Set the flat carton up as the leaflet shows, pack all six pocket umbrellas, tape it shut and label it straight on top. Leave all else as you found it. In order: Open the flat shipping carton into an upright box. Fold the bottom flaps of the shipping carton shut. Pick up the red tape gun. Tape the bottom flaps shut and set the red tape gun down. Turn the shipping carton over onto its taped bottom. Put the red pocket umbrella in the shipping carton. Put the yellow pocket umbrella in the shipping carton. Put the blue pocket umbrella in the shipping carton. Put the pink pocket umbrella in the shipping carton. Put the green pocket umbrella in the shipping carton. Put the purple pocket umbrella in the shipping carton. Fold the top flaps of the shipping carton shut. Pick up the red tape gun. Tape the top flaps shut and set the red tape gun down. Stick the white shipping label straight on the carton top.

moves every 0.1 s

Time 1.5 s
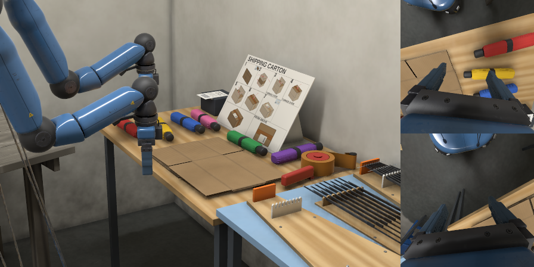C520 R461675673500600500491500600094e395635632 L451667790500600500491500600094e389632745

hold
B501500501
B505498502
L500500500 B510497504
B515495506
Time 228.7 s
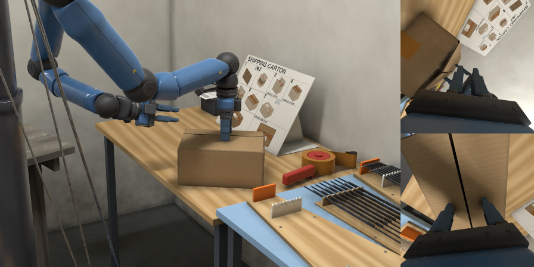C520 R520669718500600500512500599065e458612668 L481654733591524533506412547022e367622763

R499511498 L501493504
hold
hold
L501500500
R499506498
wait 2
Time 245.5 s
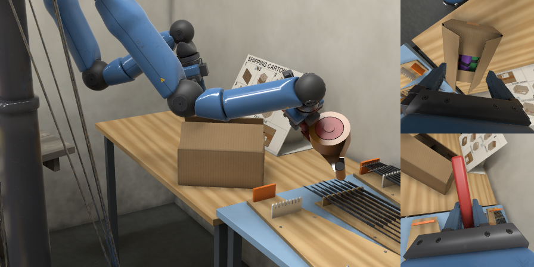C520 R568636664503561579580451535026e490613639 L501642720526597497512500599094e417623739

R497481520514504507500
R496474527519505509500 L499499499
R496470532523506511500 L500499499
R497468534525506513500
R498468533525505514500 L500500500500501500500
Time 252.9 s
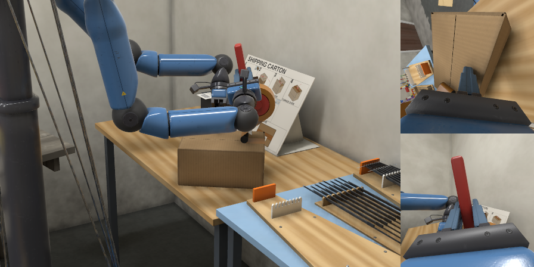C520 R533616722503467594597480490026e453629656 L514670733494581442509558581000e440610755

R493503501500500499500
R486503502499500499500
R479503503499500498500
R475503504500500498500
R474503504500500498500
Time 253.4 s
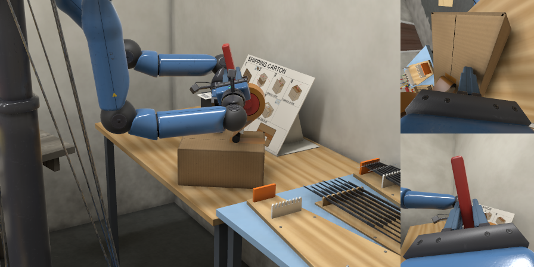C520 R523616723502467595597476489026e443630655 L514670733494581442509558581000e440610755

R473503504500500497500
R473503504499500497500
R473503504499499498500
R474503503500499497500
R474503503499500497500
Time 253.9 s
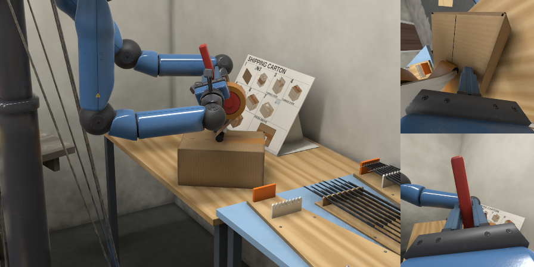C520 R507617725500468595595469490026e430630652 L514670733494581442509558581000e440610755

R473504504499500497500
R473504504500500497500
R473504504500500497500
R473504504499500497500
R473504504499499497500
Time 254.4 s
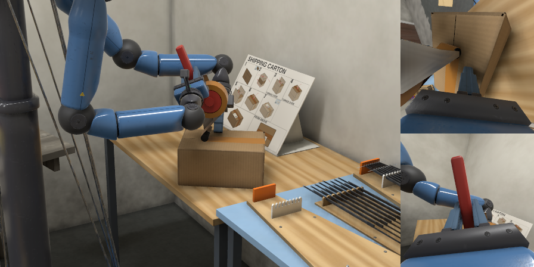C520 R491618727498469595592462490026e417628647 L514670733494581442509558581000e440610755

R474504504500499497500
R474504504499500498500
R473504503499500498500
R473504503500500497500
R474504504499500497500
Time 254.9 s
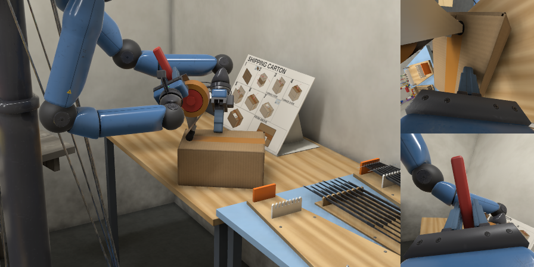C520 R477619729495470595589455490026e407623639 L514670733494581442509558581000e440610755

R475503504499499497500
R475503503500499496500
R475502503499500494500
R476502504499500492500
R478504504499500492500
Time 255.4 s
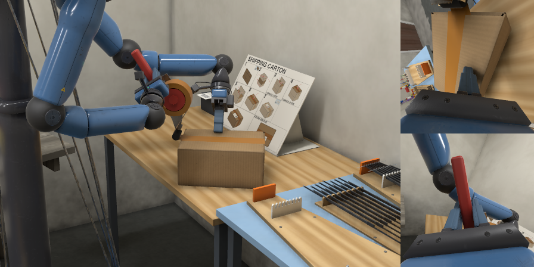C520 R460620730492472596583445491026e403619627 L514670733494581442509558581000e440610755

R480506503499500492500
R481508503499500491500
R482510503499500491500
R484512503499499491500
R486514502499499490500
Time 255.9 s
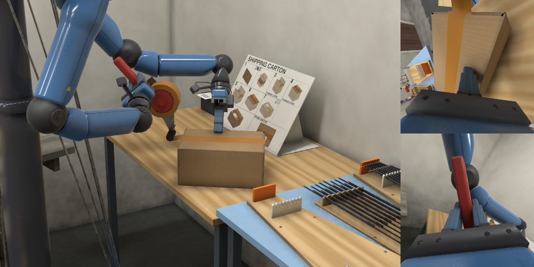C520 R450625732489475596575434492026e407616617 L514670733494581442509558581000e440610755

R487516502499500490500
R488517503499500490500
R490518502499500490500
R494517502499500490500
R499515501499500491500
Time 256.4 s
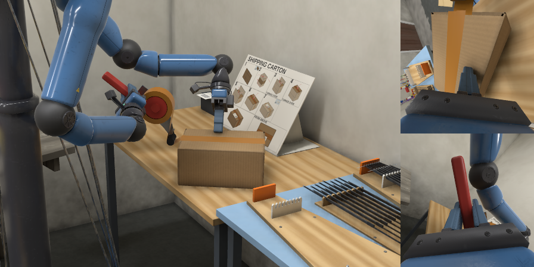C520 R442635732484480597560420493026e412617613 L514670733494581442509558581000e440610755

R504514500498500493500
R509513500499500494500
R508513500500500495500
R506513501499500497500
R505514501
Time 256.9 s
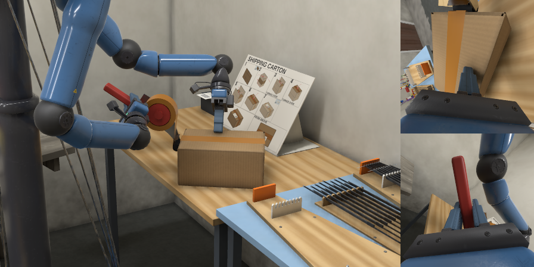C520 R444642732482482597554416494026e410619619 L514670733494581442510558581000e440610755

R504513501
R506509500500500498500
R509503500500500501500
R515494500501500506500
R520486499501500510500
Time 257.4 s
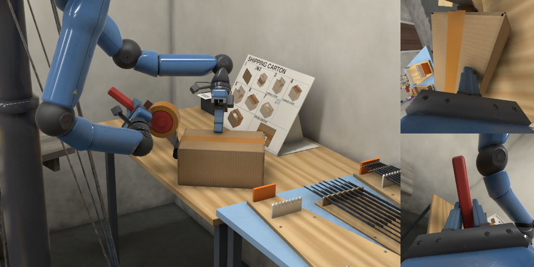C520 R446646732483481597559419494026e410620623 L514670733494581442510558581000e440610755

R525482498502500513500
R527481498502501514500
R524484498501501512500
R520489499501501509500
R514493500501500504500
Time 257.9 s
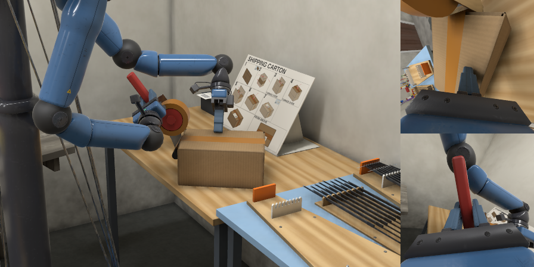C520 R459637731490473596581442492026e406621630 L514670733494581442510558581000e440610755

R508496500500500500500
R505498500500501498500
hold
hold
R497498502 L500505502
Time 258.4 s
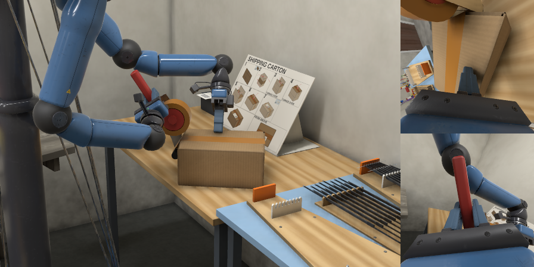C520 R460636730491473596583444491026e406621631 L514670733494581442510558581000e440610755

R489496502 L501501504
R482489498500500497500 L501493507
R478480494500500497500 L502485511
R480470489500500495500 L500479511
R486463485499499494500 L499477510
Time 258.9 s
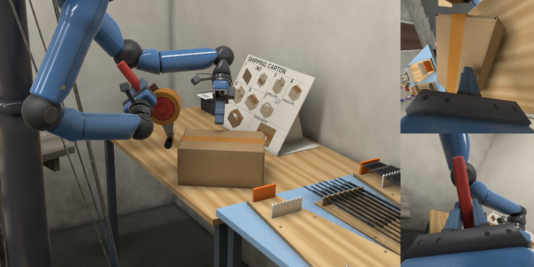C520 R451626727490474596579439492026e402616621 L515663738494582443509558581000e440610757

R497468487497497491500 L500481508
R510479491493496488500 L501486506
R525497498488494485500 L501492504
R538514502483492482500 L501497503
R545526498481492481500 L501499501
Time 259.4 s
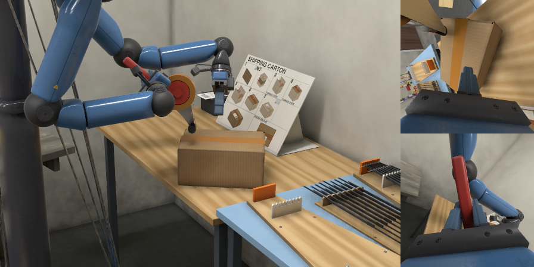C520 R462623724476500597560421515026e398620640 L515657740494582443509557581000e440610758

R548531490480494481500
R546533482480495482500
R543532476481496483500
R541532472482497484500
R541532470482498484500 L499500500
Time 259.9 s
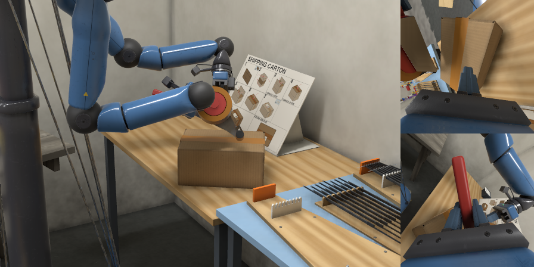C520 R485640713474538589535418546026e422629652 L515657740494582443509557581000e440610758

R541531468483498485500
R541530467483498486500
R538528467484498486500
R534524470485499486500
R525517478489499489500
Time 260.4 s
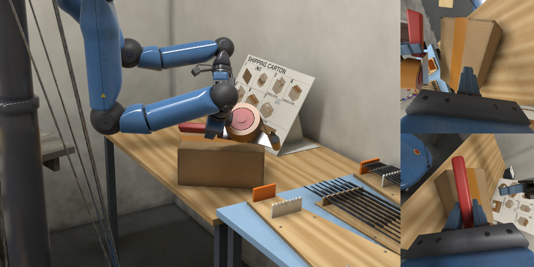C520 R508657694486570570514432572026e437630654 L515657740494582443509557581000e440610758

R515511486493499493500
R507505493
R501501499499500498500
hold
hold
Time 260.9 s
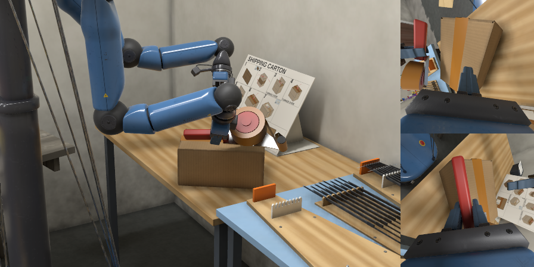C520 R511659692488574566511435575026e440630654 L515657740494582443509557581000e440610758

R500498500
R500498500500500498500
hold
L500499499
hold
hold
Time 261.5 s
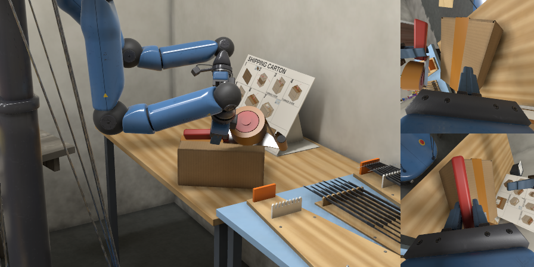C520 R511659692488574566510435575026e439630654 L515657740494582443509557581000e440610758

R500499499
hold
B502500502
B506499507
B513499515
L501501501 B520498523
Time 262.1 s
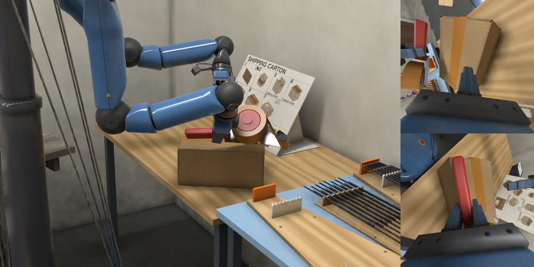C520 R513659695487574566508434575026e443630656 L516656743495582443507557582000e441610760

R502500502 B525498529
B529498533
B532498535
B532497536
B531498536
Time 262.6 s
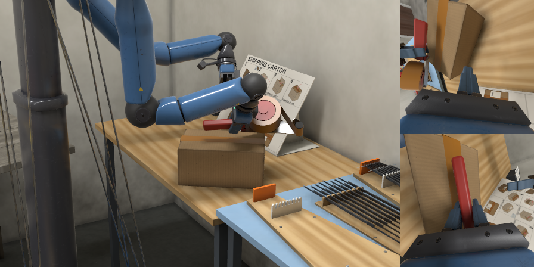C520 R526659719478574563499435576026e461630671 L523657767502582443497557582000e446610773

B529498534
B525498530
B520498524
B514499517
B508499509
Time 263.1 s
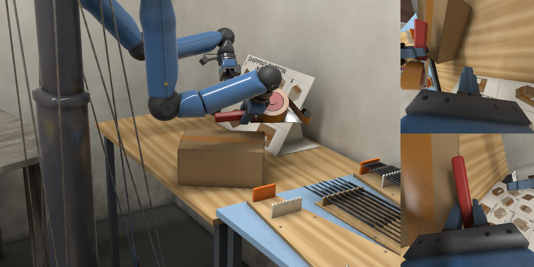C520 R534659739471574561491435575026e474630684 L526657787508582443488558581000e449610784

hold
hold
hold
hold
hold
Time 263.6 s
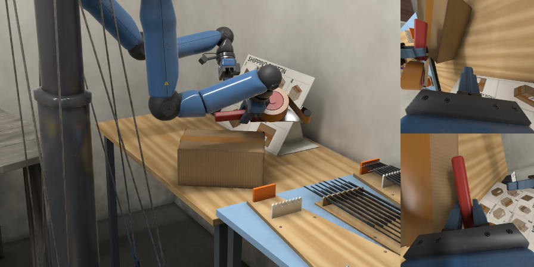C520 R534659739472574561490435575026e475630684 L525657786509582443488557581000e449610785

hold
hold
hold
hold
R508498498499500497500
